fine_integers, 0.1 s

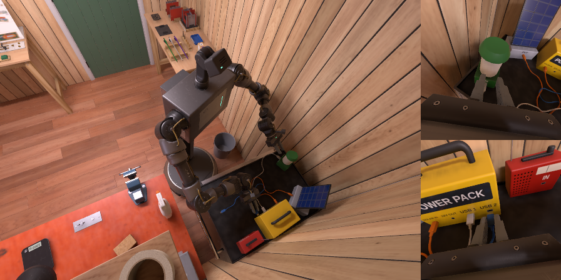R 642 -161 42, 79 -30 -53, -35 -94 1, 16. L 556 235 125, 82 -3 -57, -3 -100 1, 24. Base. Camera 470 -560 1280, -23 42 -88, 77 63 9
64178,-16055,4189,25614,-4595,14187,1585,55577,23453,12464,27596,-390,14475,2385,0,0,0

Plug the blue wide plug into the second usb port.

64867,-16364,4223,25630,-4595,14208,0,55549,23444,12451,27595,-391,14476,2384,17,0,0
